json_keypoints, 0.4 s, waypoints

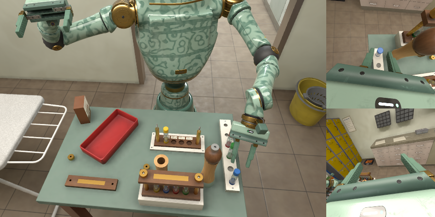R 415 -445 510, 99 -1 -13, -1 -100 -2, 110. L 699 76 138, 57 -33 -75, -50 -87 1, 36. Base. Camera 1015 -212 808, -66 9 -75, 16 99 -3
{"right": {"points": [295.5, -443.9, 524.9, 415.3, -380.1, 510.8, 413.8, -510.1, 508.8]}, "left": {"points": [631.5, 115.3, 228.9, 685.4, 51.3, 138.4, 713.4, 99.8, 138.1]}, "base": [0.0, 0.0, 0.000]}

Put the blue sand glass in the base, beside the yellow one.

{"right": {"points": [295.5, -444.0, 524.8, 415.3, -380.2, 510.8, 413.7, -510.1, 508.8]}, "left": {"points": [649.9, 104.6, 189.1, 703.7, 40.3, 98.7, 732.0, 89.4, 98.4]}, "base": [0.0, -0.1, 0.000]}
